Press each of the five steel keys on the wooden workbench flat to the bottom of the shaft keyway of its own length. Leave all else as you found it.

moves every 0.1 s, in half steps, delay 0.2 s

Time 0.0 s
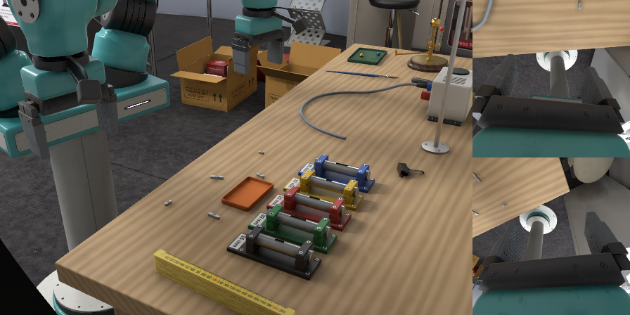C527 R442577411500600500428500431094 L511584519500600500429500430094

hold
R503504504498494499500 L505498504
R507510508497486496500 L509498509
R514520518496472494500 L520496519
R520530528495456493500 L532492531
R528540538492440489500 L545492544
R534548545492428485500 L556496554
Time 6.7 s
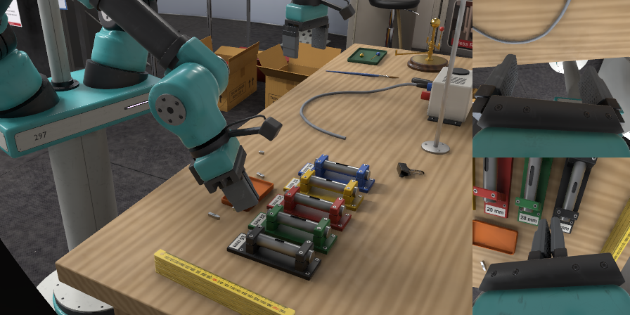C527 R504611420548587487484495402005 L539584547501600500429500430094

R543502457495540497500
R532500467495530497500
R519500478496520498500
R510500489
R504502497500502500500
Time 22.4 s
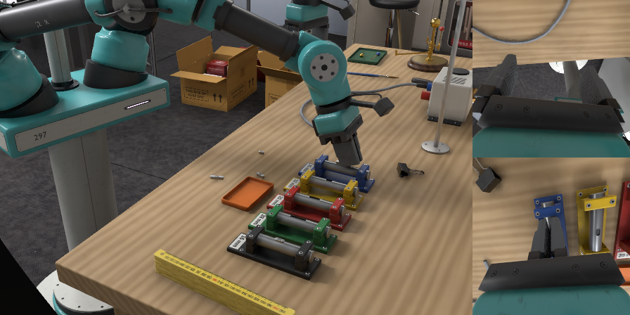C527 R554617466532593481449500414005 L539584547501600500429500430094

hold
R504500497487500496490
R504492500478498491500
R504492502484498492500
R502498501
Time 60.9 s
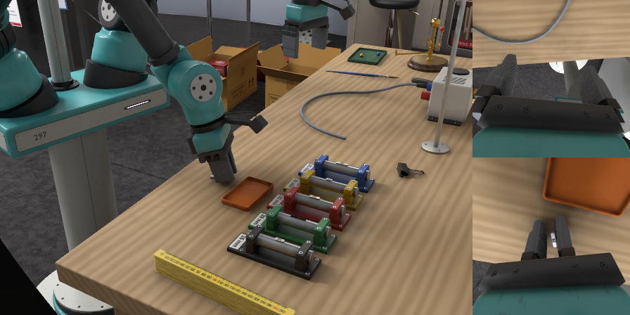C527 R493627470527596495483500401018 L539584547501600500429500430094

R501496498500500500497
hold
R500496500
R500498500500500500485
hold
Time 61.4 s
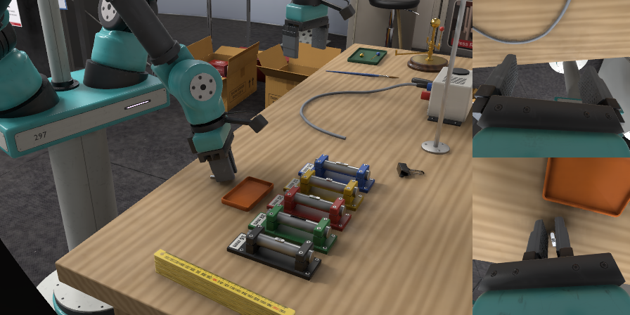C527 R493626470527596495483500401015 L539584547501600500429500430094

hold
hold
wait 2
R505494494500502500500
R510486485498504499500
R519474471498506499500
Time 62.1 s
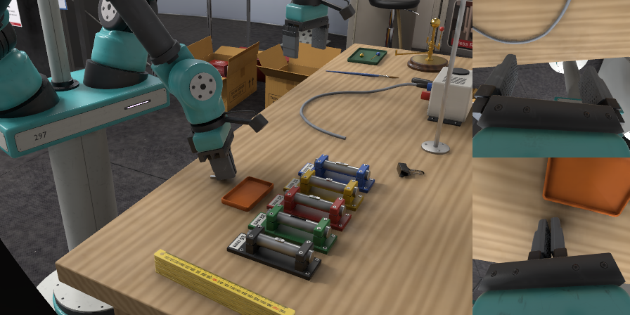C527 R493626470527596495483500401005 L539584547501600500429500430094

R527464458499508497500
R538460445497512496500
R547460432496516498500
R552468421496518498500
R558480413495520497500
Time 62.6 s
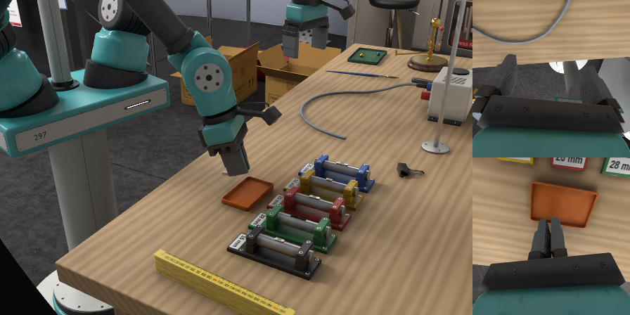C527 R501617459528596491475499403005 L539584547501600500429500430094

R563490404493522496500
R564496400493522496500
R562500406493520496500
R553500419495518497500
R537500442496514498500
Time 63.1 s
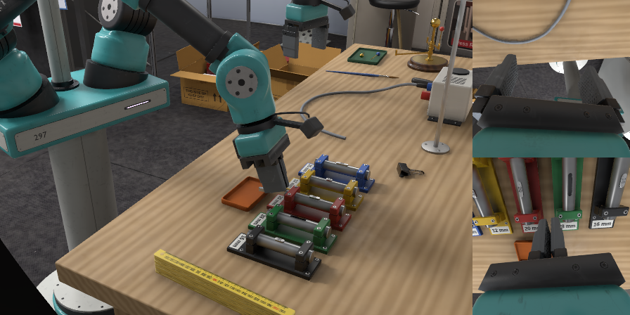C527 R517613434528594482457496410005 L539584547501600500429500430094

R524500465496508498500
R512500484
hold
hold
hold
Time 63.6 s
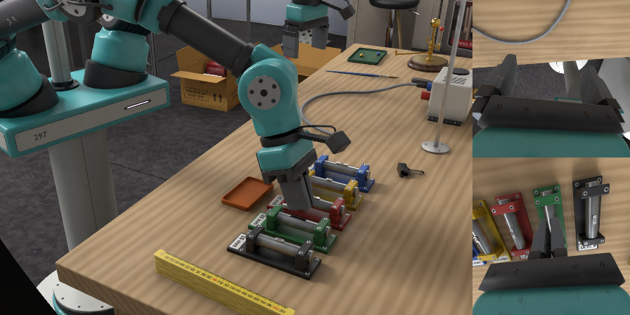C527 R525613422527593477449494414005 L539584547501600500429500430094

R507506495
R513510491
R516514490
R516510490498498499500
R510510494
R504504497
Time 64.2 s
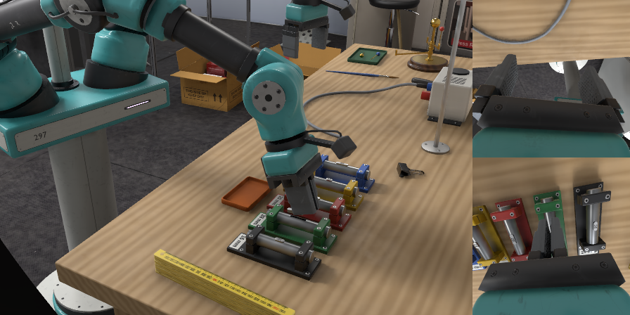C527 R527616421527594477449494414005 L539584547501600500429500430094

R500506500
hold
R500504500
R501504503
hold
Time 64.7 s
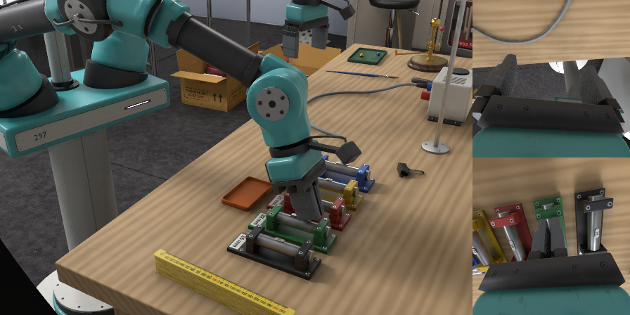C527 R528617420528593477450494414005 L539584547501600500429500430094

R500504504
R498502504503500499500
R496502503505500498500
R495502502
R496502503505500503500
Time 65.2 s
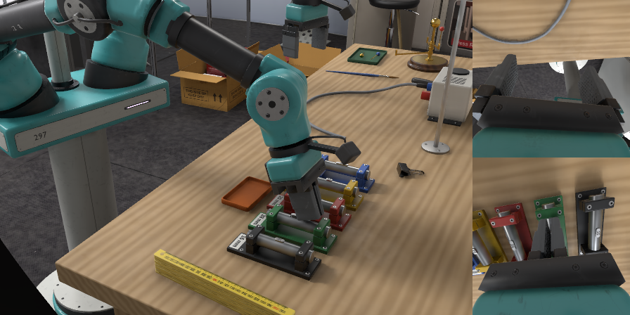C527 R528617421528593477450494414005 L539584547501600500429500430094

R497502501508502506500
R497504501511502510500
R498504499511500510500
R500506500510500507500
R500508500
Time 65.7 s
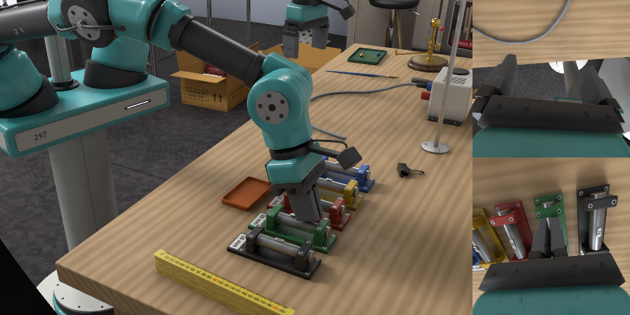C527 R528618421525595483449498414005 L539584547501600500429500430094

R500508500501500503500
hold
hold
R500504500
R500502500500500500510
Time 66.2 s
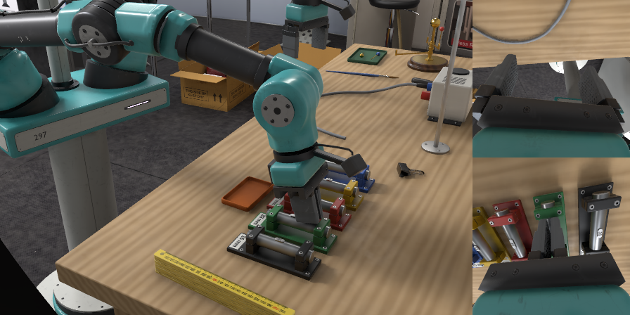C527 R528618421521597488450500414005 L539584547501600500429500430094

R500500500500500500508
hold
hold
hold
R500494500
R501490498
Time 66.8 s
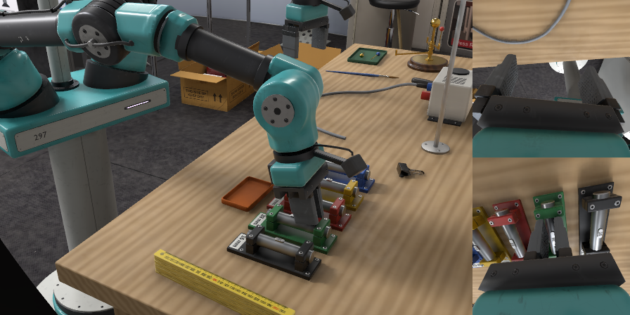C527 R528618421521597488450500414013 L539584547501600500429500430094

R504490495
R506494496
R505496498
hold
hold
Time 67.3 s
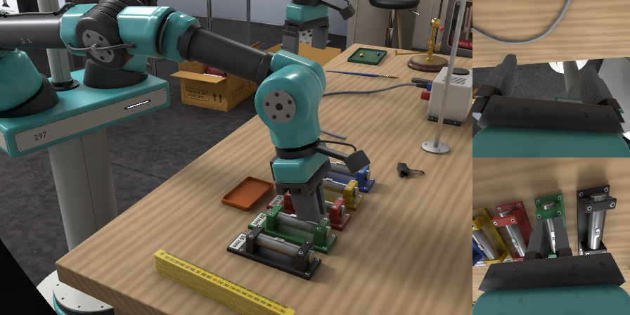C527 R529616420522597488450500414013 L539584547501600500429500430094

R500500500500500500487
R500500500
hold
hold
hold
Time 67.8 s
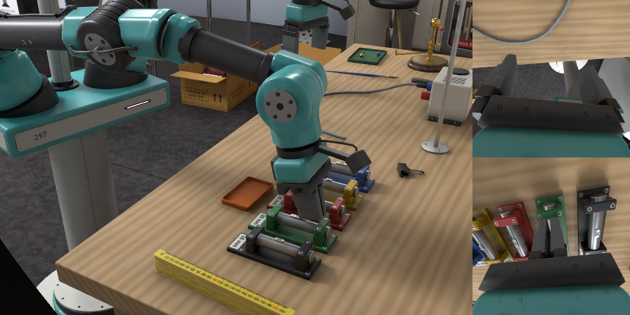C527 R529616420521597488450500414000 L539584547501600500429500430094

R500506500
R500510500
R500512500
R500512500
hold
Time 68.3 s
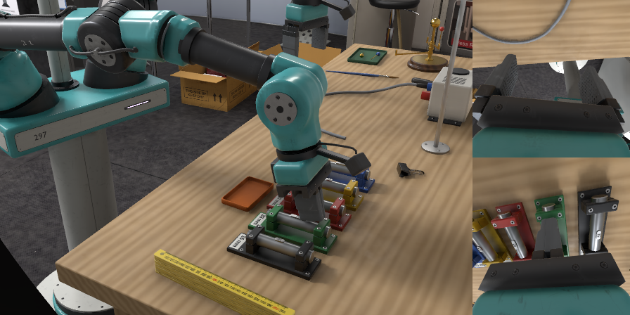C527 R529617420521597488450500414000 L539584547501600500429500430094

hold
R500494500
R500478500
R500474500
R498480499
R491476505
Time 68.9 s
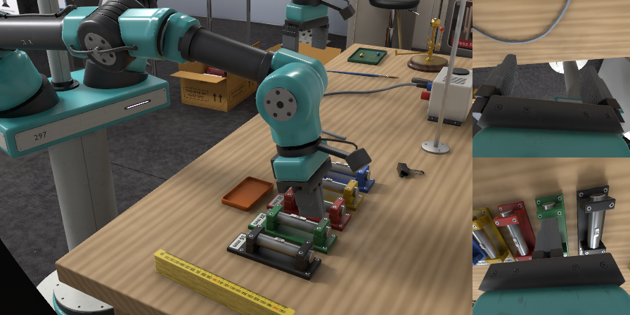C527 R529614420521597488450500414000 L539584547501600500429500430094

R481466511500500500540
R468460520500500500540
R456458527500500500540
R444454533500500500540
R431450540500500500540
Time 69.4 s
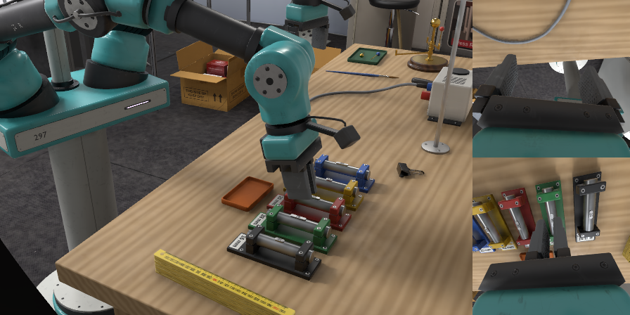C527 R523607423521597488449500414014 L539584547500600500429500430094

R428452543500500500540
R434458539502500501540
R450470529502500501540
R469480518502500501539
R484490510
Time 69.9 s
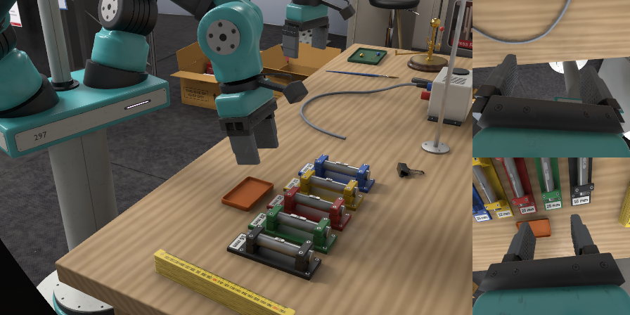C527 R505593434522597487449500414064 L539584547500600500429500430094

R494496504
hold
R500500500
hold
hold
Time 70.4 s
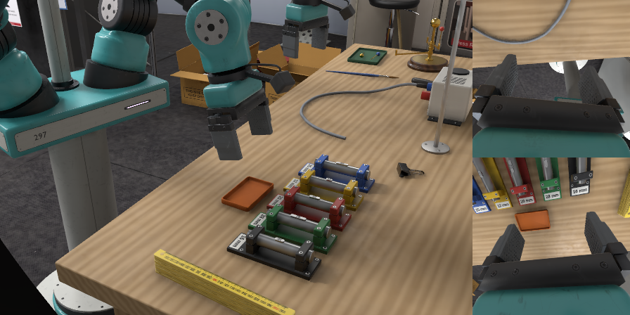C527 R503592435522597488449500414094 L539584547500600500429500430094

hold
hold
hold
hold
hold
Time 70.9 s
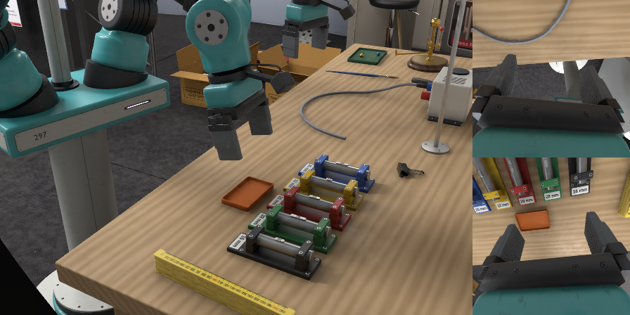C527 R503592435522597488449500414094 L539584547501600500429500430094

hold
hold
hold
hold
hold
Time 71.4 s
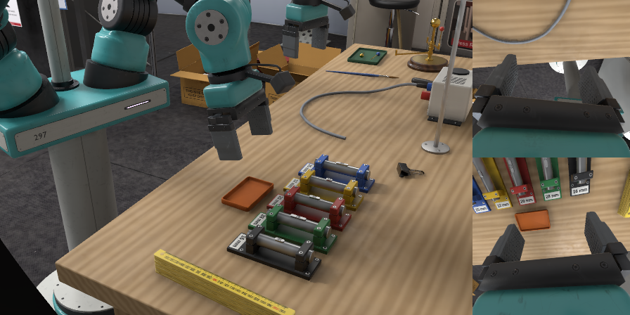C527 R503592435522597488449500414094 L539584547501600500429500430094

done
